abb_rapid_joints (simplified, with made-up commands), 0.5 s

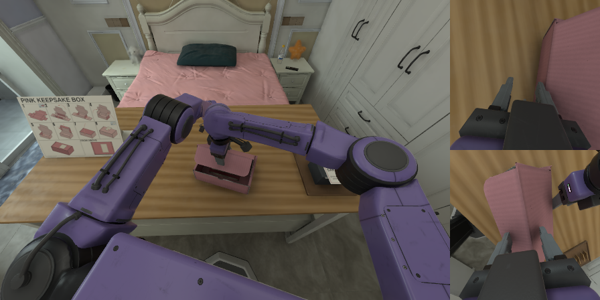R joints 99 -5 81 77 -59 -98 24, 475 131 189, 18 -1 -98, 98 -3 18, 60. L joints 106 -6 -10 56 -152 70 43, 632 146 72, -1 -47 -88, -100 4 -1, 49. Torso joints 803. Base. Head 16 52. Camera 122 22 683, 60 18 -78, 28 -96 0
T_ROB_R: MoveAbsJ [99.3,-5.1,81.1,76.8,-59.5,-97.7,23.7], v10, fine, tool0;
T_ROB_R: g_MoveTo 59.5;
T_ROB_L: MoveAbsJ [106.3,-6.2,-10.3,56.0,-152.0,70.4,43.2], v10, fine, tool0;
T_ROB_L: g_MoveTo 49.1;
Set_torso [803.5];
Set_base [0.0,0.0,0.0];
Set_head [16.5,51.5];

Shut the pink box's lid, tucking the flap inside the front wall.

T_ROB_R: MoveAbsJ [98.1,-5.5,80.5,74.9,-61.2,-96.5,21.8], v20, fine, tool0;
T_ROB_R: g_MoveTo 49.6;
T_ROB_L: MoveAbsJ [106.4,-6.2,-10.3,56.2,-152.1,70.8,43.2], v10, fine, tool0;
T_ROB_L: g_MoveTo 50.2;
